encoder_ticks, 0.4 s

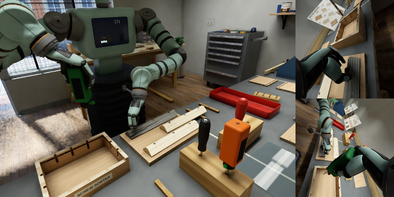R joints 33 66 -9 110 125 -99 13, 428 -280 1082, -8 4 -100, 54 84 -1, 36, tips 22 16 104, 17 65 105, 3 64 105. L joints 56 16 -71 90 50 -68 58, 419 -106 855, -1 0 -100, -67 74 1, 9, tips 14 -24 90, 15 -54 91, 5 -37 62. Torso joints 310. Base. Camera 933 -387 1251, -75 51 -43, 58 81 -5
2420,2800,1950,3302,3474,920,2192,36,22,16,104,17,65,105,3,64,105,2686,2229,1240,3067,2622,1270,2709,9,14,-24,90,15,-54,91,5,-37,62,310,0,0,2048

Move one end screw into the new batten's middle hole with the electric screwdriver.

2421,2801,1950,3302,3476,919,2193,21,21,40,98,17,47,101,3,58,103,2673,2222,1232,3043,2600,1297,2697,9,14,-23,90,15,-54,91,5,-37,63,310,0,0,2048
